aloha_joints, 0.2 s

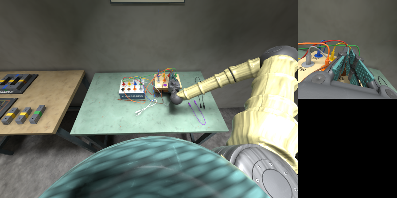R joints 100 58 35 123 -26 86 131, 731 -389 206, 97 -25 -2, -25 -97 0, 6. Torso joints 789. Base. Head -16 53. Camera 122 -22 809, 58 -17 -80, -28 -96 0
[1.745, 1.013, 0.611, 2.141, -0.460, 1.507, 2.290, 0.05, 0.789, 0.000, 0.000, 0.000, -0.279, 0.924]

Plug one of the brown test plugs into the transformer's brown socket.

[1.742, 1.010, 0.613, 2.141, -0.467, 1.516, 2.292, 0.16, 0.790, 0.000, 0.000, 0.000, -0.278, 0.924]
